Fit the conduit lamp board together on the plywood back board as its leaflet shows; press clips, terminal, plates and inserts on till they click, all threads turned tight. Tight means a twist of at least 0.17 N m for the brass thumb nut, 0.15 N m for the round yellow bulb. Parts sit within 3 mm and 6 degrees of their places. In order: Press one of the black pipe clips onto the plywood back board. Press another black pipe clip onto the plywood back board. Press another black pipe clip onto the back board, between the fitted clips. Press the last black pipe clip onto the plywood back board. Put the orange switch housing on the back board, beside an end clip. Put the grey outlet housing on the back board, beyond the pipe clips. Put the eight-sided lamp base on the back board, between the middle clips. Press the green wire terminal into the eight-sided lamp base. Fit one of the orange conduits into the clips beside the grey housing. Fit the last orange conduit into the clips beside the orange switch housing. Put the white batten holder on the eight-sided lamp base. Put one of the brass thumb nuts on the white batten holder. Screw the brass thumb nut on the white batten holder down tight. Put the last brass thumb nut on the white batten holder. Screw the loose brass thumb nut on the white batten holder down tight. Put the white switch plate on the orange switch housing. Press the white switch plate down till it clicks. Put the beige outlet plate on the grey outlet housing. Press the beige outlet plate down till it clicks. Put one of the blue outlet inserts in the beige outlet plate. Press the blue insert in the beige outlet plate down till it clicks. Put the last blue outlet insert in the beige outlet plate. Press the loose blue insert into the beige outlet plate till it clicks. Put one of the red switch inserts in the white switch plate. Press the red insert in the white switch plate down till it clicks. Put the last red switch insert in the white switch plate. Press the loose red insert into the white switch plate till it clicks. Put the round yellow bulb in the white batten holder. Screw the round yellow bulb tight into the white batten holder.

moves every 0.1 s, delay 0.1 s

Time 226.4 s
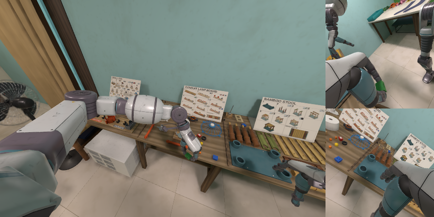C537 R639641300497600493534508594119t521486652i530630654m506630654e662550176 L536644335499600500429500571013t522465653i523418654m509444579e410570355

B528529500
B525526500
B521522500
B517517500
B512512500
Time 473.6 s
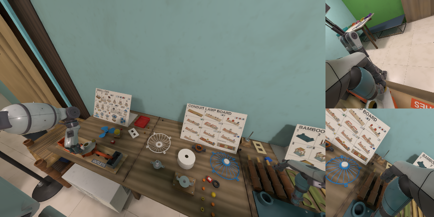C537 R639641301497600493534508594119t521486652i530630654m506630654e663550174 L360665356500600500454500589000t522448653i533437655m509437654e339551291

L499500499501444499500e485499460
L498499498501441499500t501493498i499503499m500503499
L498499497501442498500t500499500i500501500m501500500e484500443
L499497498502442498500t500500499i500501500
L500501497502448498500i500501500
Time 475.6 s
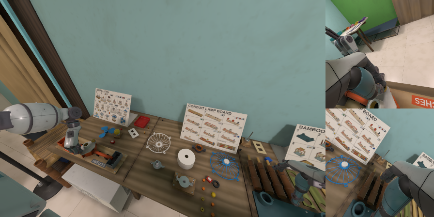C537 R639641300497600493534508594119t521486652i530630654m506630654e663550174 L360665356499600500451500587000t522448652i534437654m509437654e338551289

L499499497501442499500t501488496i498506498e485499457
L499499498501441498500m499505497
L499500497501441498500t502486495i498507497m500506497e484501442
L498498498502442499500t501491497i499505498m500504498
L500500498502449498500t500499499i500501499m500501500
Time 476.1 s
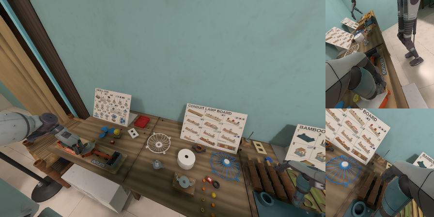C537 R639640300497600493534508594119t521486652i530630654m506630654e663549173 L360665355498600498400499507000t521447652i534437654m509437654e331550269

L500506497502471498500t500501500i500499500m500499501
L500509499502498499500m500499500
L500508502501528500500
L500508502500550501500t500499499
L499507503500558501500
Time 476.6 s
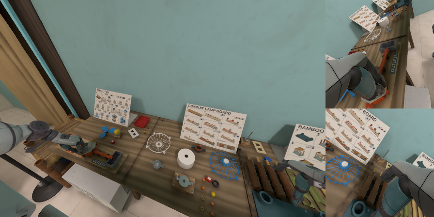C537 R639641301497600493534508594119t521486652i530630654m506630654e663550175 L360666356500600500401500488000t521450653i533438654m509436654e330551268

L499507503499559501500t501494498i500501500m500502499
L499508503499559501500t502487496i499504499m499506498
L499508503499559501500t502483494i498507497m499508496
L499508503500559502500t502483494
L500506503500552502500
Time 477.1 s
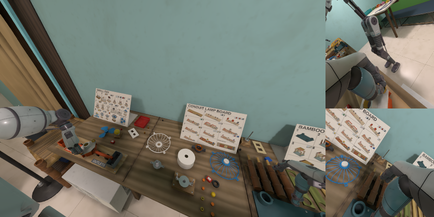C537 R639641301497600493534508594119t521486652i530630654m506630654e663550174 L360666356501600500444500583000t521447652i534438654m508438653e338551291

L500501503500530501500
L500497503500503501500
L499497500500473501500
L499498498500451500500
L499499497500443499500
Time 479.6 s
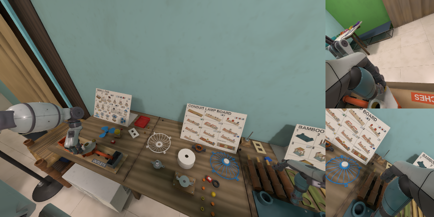C537 R639641301497600493534508594119t521486652i530630654m506630654e664551174 L360665357500600500479500598000t521448652i533437654m509437654e340551294

Lt502488496i498506498m499506497
Lt502487496
L500501500500493500500t502487495i498507497m499506497
L500501499500471500500t501493497i499504498m500504498
L499500498500451500500t500500499i500500499m500500499
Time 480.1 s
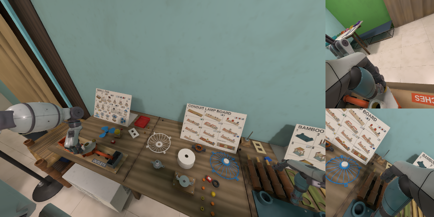C537 R639642301497600493534508594119t521486652i530630654m506630654e663551174 L360665357500600500475500597000t521447653i533437654m509437654e340551294

L498500498500443499500t500501500i500499500m500499500e487501467
L498499498501441498500
L499499498501441498500e483502449
L500497499502441499500i500501500m500501500e484501442
L500500498501442499500e487502439
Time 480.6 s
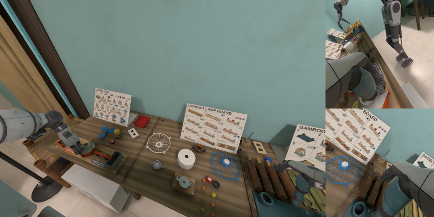C537 R639640300497600493534508594119t521486652i530630654m506630654e663549173 L360664355499600499404499529000t521449652i534436654m509436654e333550274

L499500498502449498500i500502500
L499505498502471498500
L500509499502498499500
L501508502501528500500t500498500
L500508502500549500500t500498499i500499500
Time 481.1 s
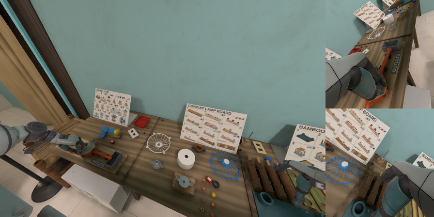C537 R639640300497600493534507594119t521486652i530630654m506630654e663549174 L360665355500600499407500464000t521450653i533439654m509436654e329550257

L499508503500558501500
L499507503500559501500t501497498i500501500m500502499
L499508503499559501500t501494499m500503499
L499508503499559502500t501494499i499500500m500502499
L500508504500559502500t501493498i500500499e516498540
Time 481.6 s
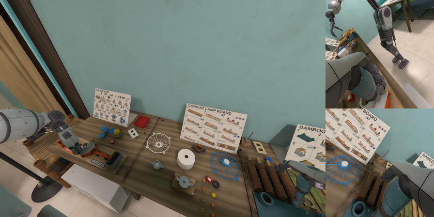C537 R639641300497600493534508594119t521486652i530630654m506630654e663549174 L360665355501600501420501561000t521450652i533439654m509437654e335551283

L500506504499552502500t501493498m500502499
L500501503499530501500t501492497i499502499
L499498501499510501500t501492498i499504499m499504498
L499497501t501491497
Lt501490497i499505498
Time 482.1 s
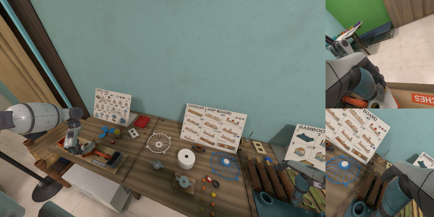C537 R639641300497600493534508594119t521486652i530630654m506630654e663550174 L360665356500600500479500598000t521448652i534437654m509437654e340551293

Lm500505498
Lt502489496i498505498m500505497
Lt502490496
Lt501499499i500497500m500497499
Lt500513500i501486502m500486501
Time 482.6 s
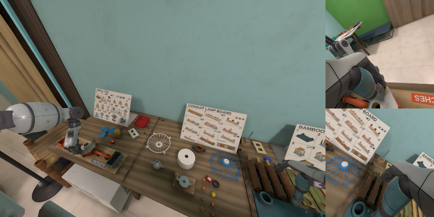C537 R639641301497600493534508594119t521486652i530630654m506630654e663550174 L360665356500600500479500598000t521447652i533437654m509437654e340551294

Lt500520501i502481501m500486501
Li500484500m500484501
hold
Lt500503500i499498499m500495500
hold
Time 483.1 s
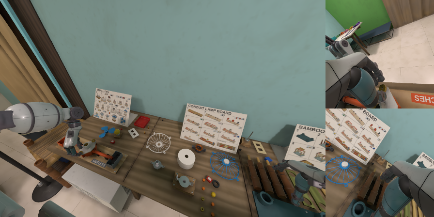C537 R639641301497600493534508594119t521486652i530630654m506630654e663550174 L360665356500600500479500598029t521467653i534417655m509417654e340551294

L500500500500497500500
L500501500500486500500
L500503499500480500500
L500505499501487500500
L500507500501495499500
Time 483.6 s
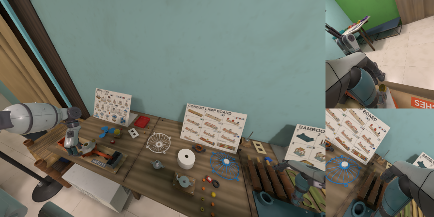C537 R639641300497600493534508594119t521486652i530630654m506630654e663550174 L360666356499600500460500592029t521467653i534418654m509417654e339551292

L500507500500499499500
L500505501
hold
hold
hold
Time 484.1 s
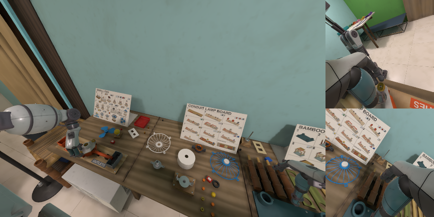C537 R639641300497600493534508594119t521486652i530630654m506630654e663550174 L360668356500600500459500591029t521467653i534418654m509417654e340551293

L499500498500475500500
L499500498500451500500
L498500498501442499500
L499500498501441499500
L499499497501440499500e483497446
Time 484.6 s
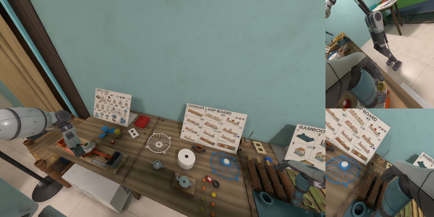C537 R639641300497600493534508594119t521486652i530630654m506630654e663550174 L360668356499600500415499553029t521467653i534418654m509417654e336551284

L500500498501444498500
L500500499502465498500
L500501499
hold
hold
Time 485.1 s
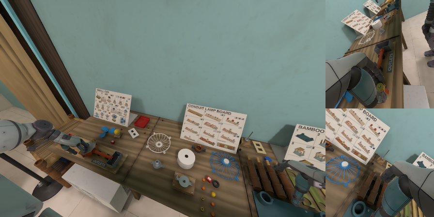C537 R639641301497600493534508594119t521486652i530630654m506630654e663550174 L360669355500600499402499481029t521467653i534418654m509417654e330549265

hold
hold
Lt500498500m500501500
Lt500495500i500503500m500505500
hold
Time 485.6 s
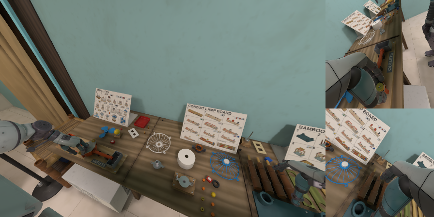C537 R639641300497600493534508594119t521486652i530630654m506630654e663550174 L360669355500600500402500481028t521466653i534418654m509418654e330549264

Lt500496500i500504500m500505500
Lt500497500i500504500m500505500
Lt500497500m500499500
Lt500501500i500504500m500499500
Li500504500
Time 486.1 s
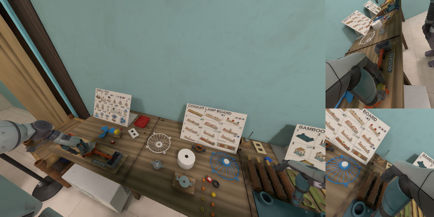C537 R639641300497600493534508594119t521486652i530630654m506630654e663550174 L360669355500600500402500481018t521462653i534423654m509423655e330549264

Lt500499500i500499500m500501500
Lt501488497i499503499m500506498
Lt502478494i498508497m499510496
Lt503473490i498513495m499513494
L500500500500503500500t502481494i499509497m499510496
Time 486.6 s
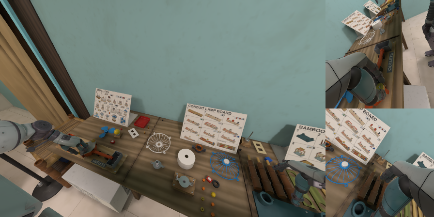C537 R639641300497600493534508594119t521486652i530630654m506630654e663550174 L360669355500600500402500481015t522459653i533425654m509423654e330549264

L500501501500518500500t501484495m500509497
L500501501500535501500
L501501502499543501500t501482494m500510496
L501501503499544501500t501479493i498509497m499511495
L501501502499544501500t501477491i498511496m499512494
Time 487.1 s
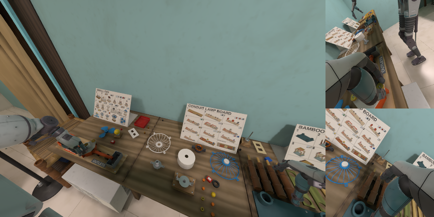C537 R639641300497600493534508594119t521486652i530630654m506630654e663550174 L360669355500600501403500524014t523459653i534426654m509423654e333550276

L500500501499544501500t500476491
L500500501499545501500
L501501501499542502500m500512495
L501501501499526502500
hold
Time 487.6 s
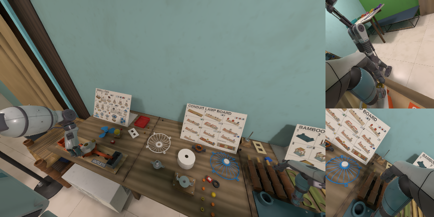C537 R639641300497600493534508594119t521486652i530630654m506630654e663550174 L360669356501600501456499590012t523458652i534426654m508424654e339552292

hold
hold
Lt499488496i499506498m500506497
Lt501500500i500500501m500501500
Lt500501500i500499500m500499500
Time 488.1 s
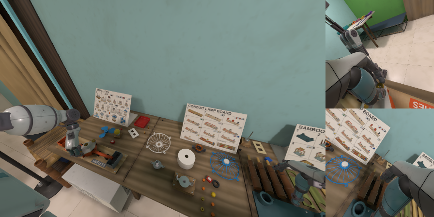C537 R639641300497600493534508594119t521486652i530630654m506630654e663550174 L360669356500600500458500591013t523458652i535426654m508423654e340552293

hold
Lt499500500i500499500m500499500
Lt500501500i500499500m500499500
Lt500504500i500495500m500495500
Lt500505500
hold
Lt499504500i500499500m500501500
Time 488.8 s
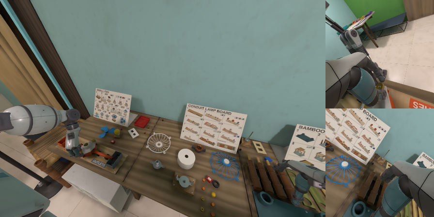C537 R639641300497600493534508594119t521486652i530630654m506630654e663550174 L360669356500600500458500591023t524462652i535420654m508418654e340552293

L500500500500487500500i500501500
L500498499500464500500
L500497499500447499500
Re500500500 L499498498501441498500i499499500m501499500e484498457
L498499497501440498500t499501500i499498500
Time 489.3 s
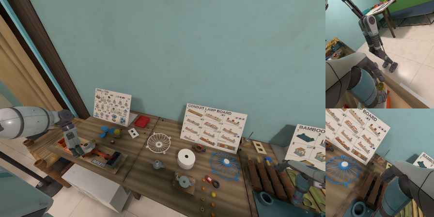C537 R639641300497600493534508594119t521486652i530630654m506630654e663550173 L360668355499600500422499562025t523465652i535420654m508419654e337551286

L500500498501437498500t499501501
L499501497501452498500t499501501i500498501e488499451
L500501499502478499500
L501501501502494499500m500499500
hold
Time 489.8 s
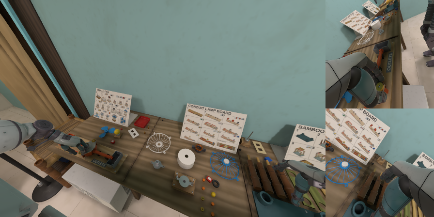C537 R639641301497600493534508594119t521486652i530630654m506630654e663550175 L360669355499600499402499481029t522467653i534417655m509418654e330550265

hold
hold
hold
hold
Lt499498500i500503500m500501501
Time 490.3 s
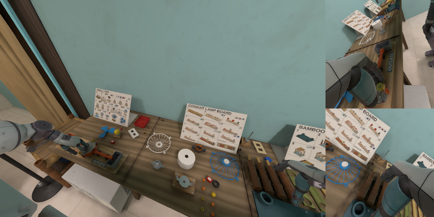C537 R639641301497600493534508594119t521486652i530630654m506630654e663550174 L360669355500600500402500481029t522467653i534417655m509417654e330550264

Lt499495500i500506500m500504501
Li500507500m500505500
Lt500495500i500507500m500506500
Lt500496500i500507499m500506500
Lt501500500i499508499m500501500
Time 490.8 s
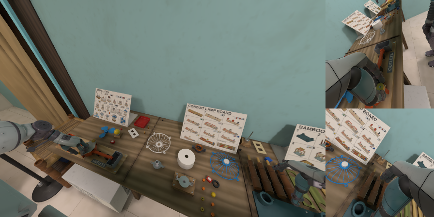C537 R639641300497600493534508594119t521486652i530630654m506630654e663550174 L360669355500600500402500481018t521462653i534424655m509422655e330550264

Lt501495499i499504499m500503499
Lt502484495i498508497m500507496
Lt503474491i498512495m499511495
Lt502480493i498510496m499509496
L500500500500503500500t503478493i497511496m499510496
L500500500500519500500t503477492i497512495m500511495
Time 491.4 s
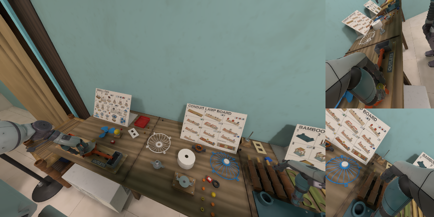C537 R639641300497600493534508594119t521486652i530630654m506630654e663550174 L360669355500600500402500481014t521460653i535427655m508424654e330550264

L500500501500535501500t503476492i497513495m500512495
L500501502499542501500t502475491i497514495
L501500502499544501500t502474491
L501500502499545501500
L501500501499545501500
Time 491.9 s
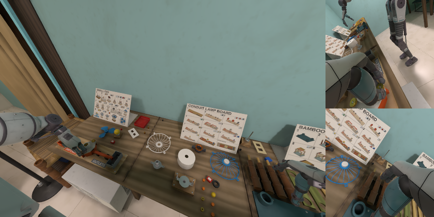C537 R639641300497600493534508594119t521486652i530630654m506630654e663550174 L360669355501600501412500548013t523460653i534426655m509425654e336551283

L500501501499544502500
L500501501499541502500t498475490i498515494
L501501501499526501500
L500501501499510501500t495476490
hold
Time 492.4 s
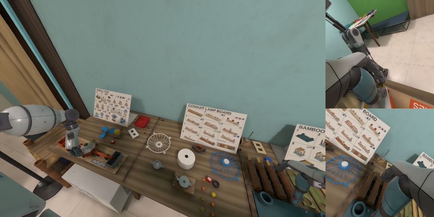C537 R639641300497600493534508594119t521486652i530630654m506630654e663550174 L360669356500600500458500591011t526458652i535426655m508425654e340552293

hold
L500500500t495482494i497511496m500508496
Lt498494498i499504499m500503499
Lt501500500i500499500m500499500
Lt500501500
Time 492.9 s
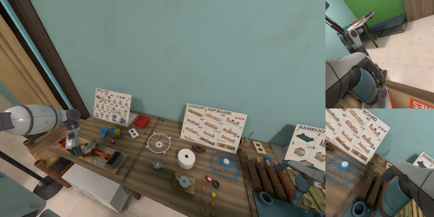C537 R639641300497600493534508594119t521486652i530630654m506630654e663550174 L360669356500600500459500591012t526459652i535426655m508425654e340552293

Li500499500m500499500
Lt499501500m500499500
Lt499502500i500498500m500497500
Lt497507500i500492499m501493500
Lt495508500i499492499m501493500
Lt494508501i499495500
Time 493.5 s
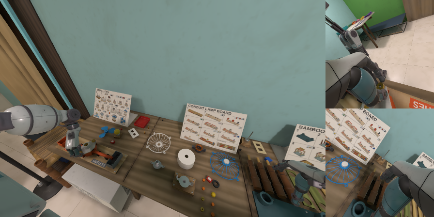C537 R639641300497600493534508594119t521486652i530630654m506630654e663550174 L360669356500600500459500591024t525464653i535419654m509419654e340552293

L500500500500496500500t495506500i499499500m500499500
L500499499500475500500t496504500m500501500
L500498499500453499500
L499498498501443499500t500499500i500501500e485497462
L498499497501441499500t502496500e482498452
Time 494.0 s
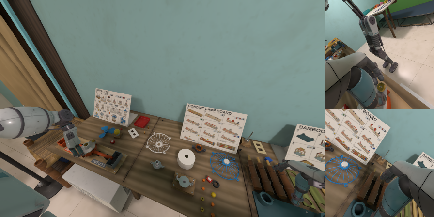C537 R639641300497600493534508594119t521486652i530630654m506630654e663550173 L360668356499600500422499562034t519471653i534417654m509417654e337551288

L499500497501441498500
L500499499502445498500e486499445
L500500499502465499500
L501501499
L501501501501498499500
